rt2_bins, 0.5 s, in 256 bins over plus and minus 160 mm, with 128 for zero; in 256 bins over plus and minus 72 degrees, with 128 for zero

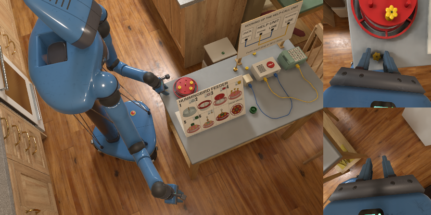R 320 -714 144, 42 -13 -90, -31 -95 0, 31. L 388 1 21, 43 -2 -90, -4 -100 0, 38. Base. Camera 297 -891 1690, 2 42 -91, 98 -20 -7

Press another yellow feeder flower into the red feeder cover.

0 128 128 128 128 128 128 172 128 128 127 129 127 128 255 128 128 128
